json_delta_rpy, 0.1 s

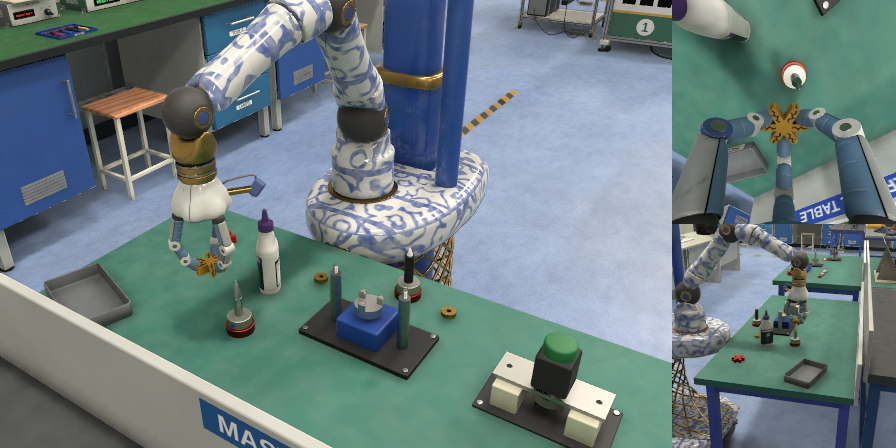R 562 11 141, -1 1 -100, 93 36 0, 30, tips 0 -23 146, 20 11 147, -20 11 147. Base. Camera 1182 668 715, -72 -48 -50, -55 84 -1

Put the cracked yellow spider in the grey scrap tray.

{"arm": {"position": {"x": 6.0, "y": -22.1, "z": -4.8}, "rotation": {"roll": 0.1, "pitch": 0.4, "yaw": 1.7}, "grip": 0.11}}
